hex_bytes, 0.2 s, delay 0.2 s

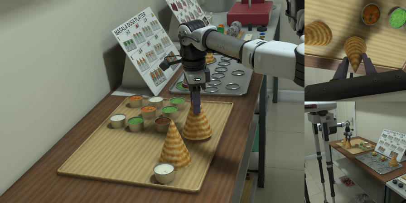R 80 521 1100, -1 100 0, -6 0 100, 38. Base. Camera 631, -4 41 91, 100 10 0

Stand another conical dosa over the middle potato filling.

7D48DE760800800800ADB800800800
